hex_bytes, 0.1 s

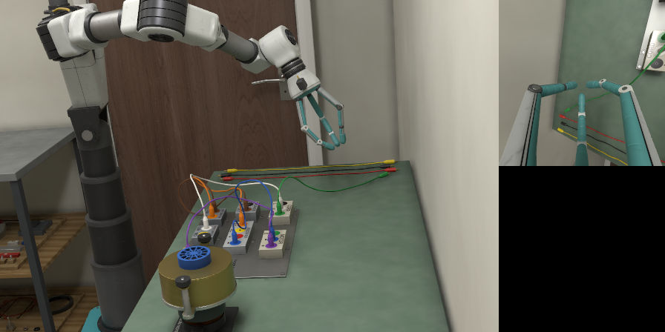R 168 510 1665, 41 87 -26, -74 49 46, 21, tips 0 -17 199, 15 8 199, -15 8 199. Base. Camera 664, -3 31 95, 99 11 0

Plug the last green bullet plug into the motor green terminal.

76B7CC86D87873A6CCE11800800800800800800800800800800800800
